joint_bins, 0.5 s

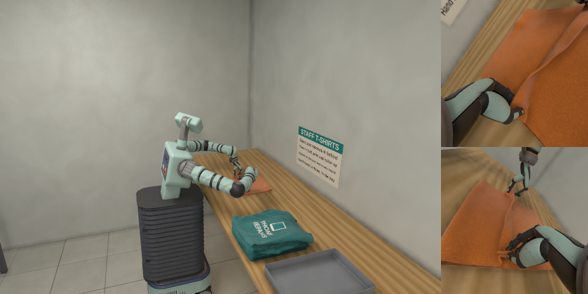R joints 68 63 -57 107 105 -60 12, 507 -124 32, -12 7 -99, 50 86 0, 0, tips 13 39 102, 21 48 105, 3 42 102. L joints 75 54 -57 108 97 -102 87, 513 134 37, -34 7 -94, -92 20 35, 0, tips 14 -34 103, 17 -47 104, 4 -46 104. Torso joints 165. Base. Camera -211 -1861 960, 28 91 -31, 96 -29 -1

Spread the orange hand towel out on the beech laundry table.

142 143 133 149 140 116 142 0 128 128 128 128 128 128 128 128 128 139 142 133 152 143 122 132 0 128 128 128 128 128 128 128 128 128 128 128 128 128
